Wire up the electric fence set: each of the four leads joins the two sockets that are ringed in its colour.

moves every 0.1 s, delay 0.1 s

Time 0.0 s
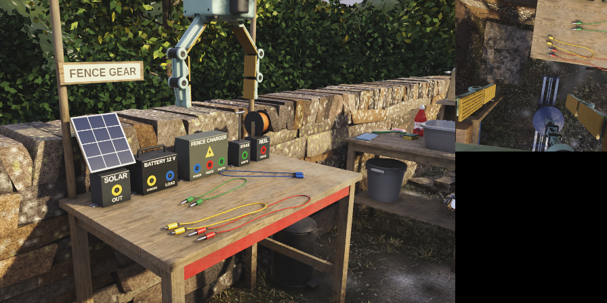C514 R495523450500600500569500572176e592377424

hold
B504500500
B514500500
B527500500
B541500500
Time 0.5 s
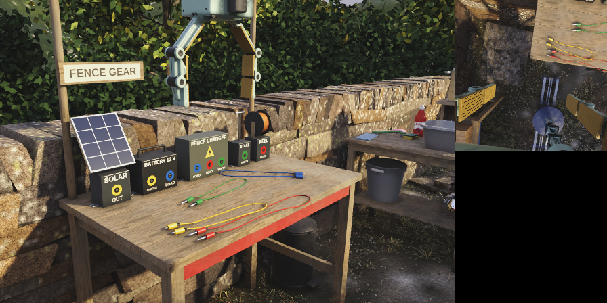C514 R493523452499600500569500572176e590376425

B551500500
B558500500
B561500500
B561500501
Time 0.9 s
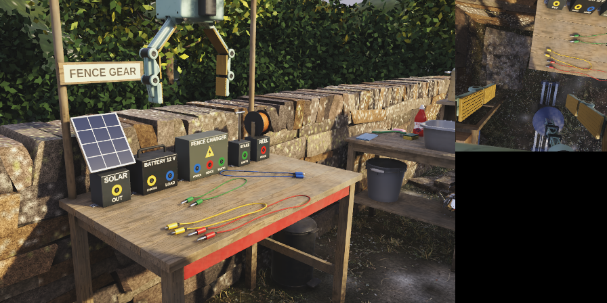C514 R477524467500600500569500572176e576376438

B556500501
B548500500
B537500500
B524500500
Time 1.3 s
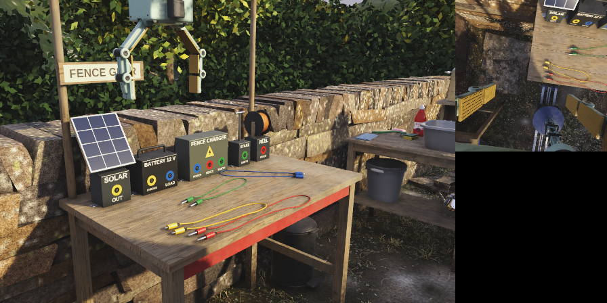C514 R461524482500600500569500572176e559377454

B510500500
hold
hold
hold
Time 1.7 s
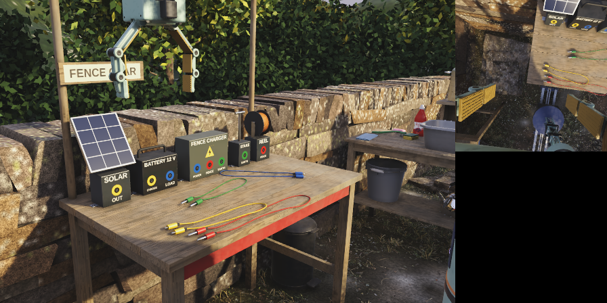C514 R458523485500600500569500572176e554377459

hold
hold
R501508510500494500491
R502517522501487501474
R503528535501480502500
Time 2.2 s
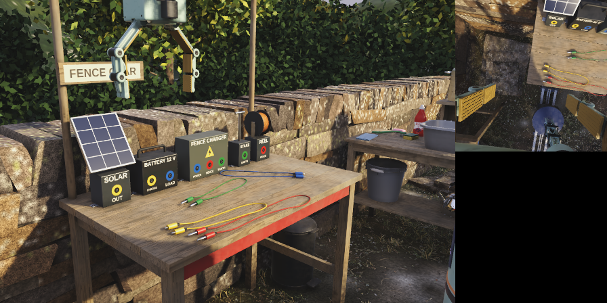C514 R458524486500600500567500574176e554377459

R504533542501476503466
R504538547501473503500
R504540550502471503477
R505539550502471503500
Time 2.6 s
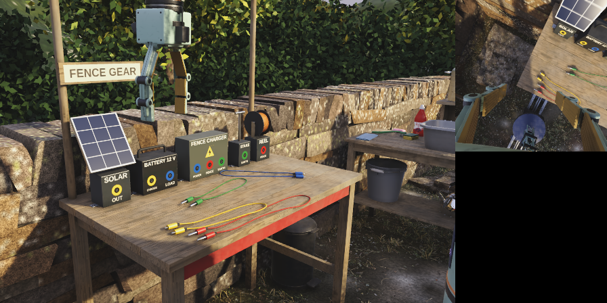C514 R460537502497600500539501592132e551382469

R505539550502471504473
R505540550501471504500
R505539550501471504473
R504538550501471504500
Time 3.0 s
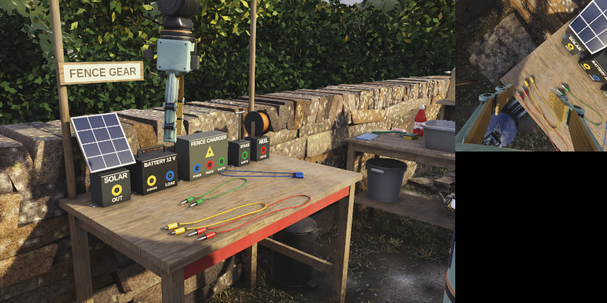C514 R462554522493600498497501600096e546391484

R504538549501472504473
R504538548500473504500
R505539547500472504474
R504539548500472504500
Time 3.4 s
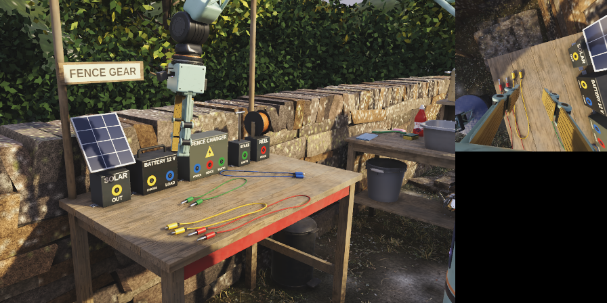C514 R464569542490599494458502591061e543403501

R504540549500472503480
R504543548499475503500
R504547545499479503493
R503548537500485502500
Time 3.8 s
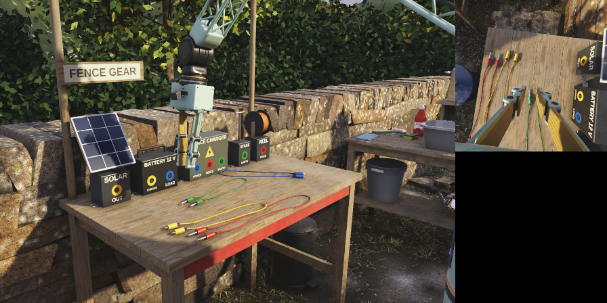C514 R466586562491599487426502567032e540421520

R502547530501491502500
R501540522502496502500
R502529515
R500515506
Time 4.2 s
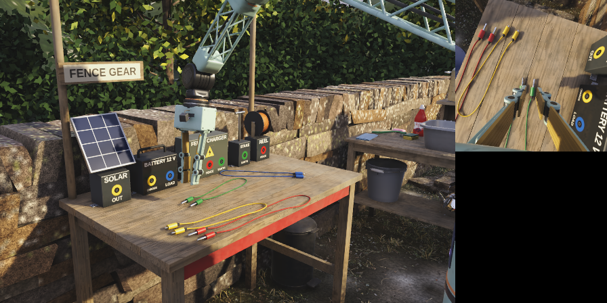C514 R467605575492598484416502554028e537439532

R499505502
hold
R500499500501500500500
hold
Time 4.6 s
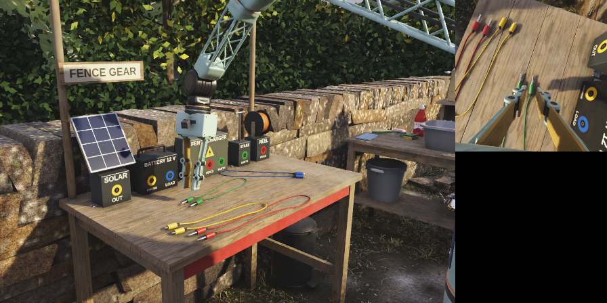C514 R467609577490598485416500554028e537442534

R500501499
R499510499500499500500
R499521499500498500500
R499527500
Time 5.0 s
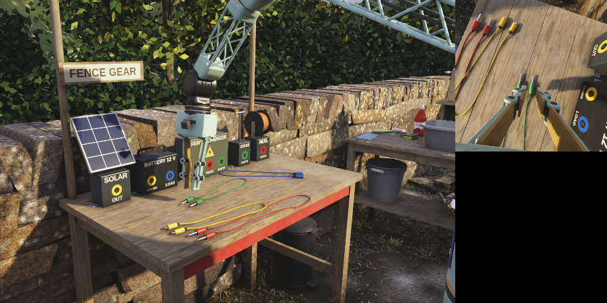C514 R467610577491598485416500554028e536443534

R499524500
R500514500
hold
R500500500500500500490
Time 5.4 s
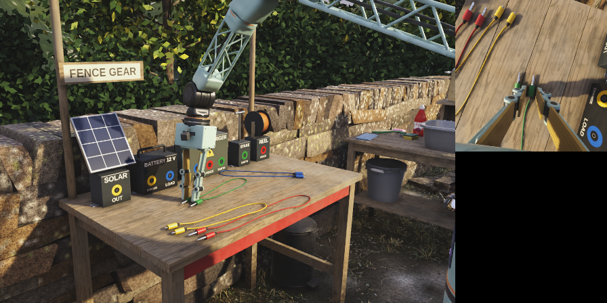C514 R467619577491598485415501553028e534450535

R500501500500500500472
hold
hold
hold
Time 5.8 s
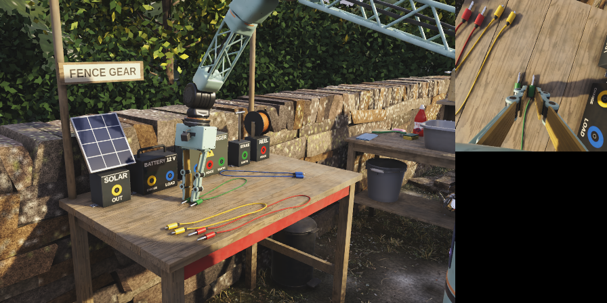C514 R467619577491598485415500553016e534450535

hold
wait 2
R501487503
R504473508500501500500
R511457517500506500500
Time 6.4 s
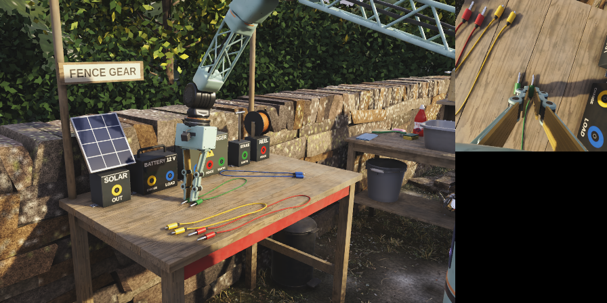C514 R467618577491598485415500553014e535449535

R517454526500512500500
R522453535499518500500
R526457541499522500500
R531467547499526499500
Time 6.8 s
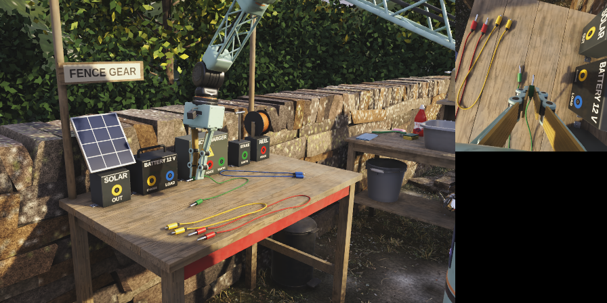C514 R473600587488598488424499565014e544435537

R535477550499528499500
R538488551500528499500
R541495551501529499500
R542501551501529500500
